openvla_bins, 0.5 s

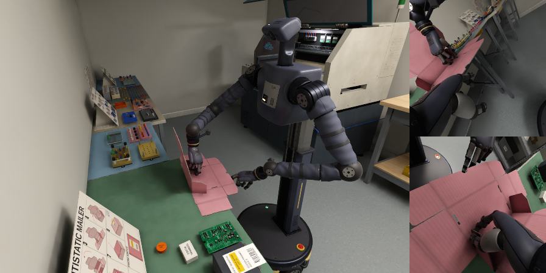R -65 168 1277, -34 67 66, 49 73 -48, 16, tips 24 46 122, 22 63 123, 3 91 119, -10 40 67, -21 39 61. L 204 272 1230, -13 84 53, 87 35 -33, 70, tips 21 -33 125, 26 -130 111, 6 -106 126, -10 -41 66, -21 -39 61. Base. Camera 1613, -5 -89 -45

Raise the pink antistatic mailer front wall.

128 129 128 127 128 127 3 128 128 128 128 128 128 128 128 128 128 128 128 128 128 128 102 84 108 119 138 112 186 128 128 128 128 128 128 128 128 128 128 128 128 128 128 128 128 128 128
